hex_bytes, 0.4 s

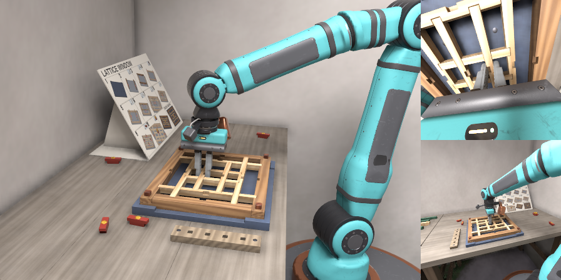R -3 428 981, 0 100 0, -98 0 18, 13. Camera 1264, 1 32 95, 100 -4 0

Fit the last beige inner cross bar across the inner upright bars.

8028047CE7EA7FA802C9B
